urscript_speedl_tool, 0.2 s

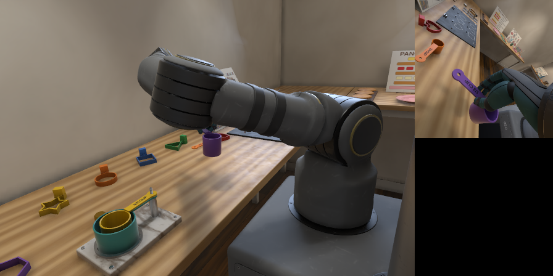R -24 221 713, 0 100 0, 91 0 42, 13, tips 13 27 104, 21 52 106, 6 53 105. Base. Camera 1254, -2 33 94, 100 7 0

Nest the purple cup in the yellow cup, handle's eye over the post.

speedl(in_tool([-0.101, -0.207, -0.007, 0.04, -0.04, 0.85]), a=5)
rq_move(255)
set_thumb([0.000, 0.000, 0.000])
set_index([0.000, 0.000, 0.000])
set_middle([0.000, 0.000, 0.000])
set_base([0.000, 0.000, 0.00])
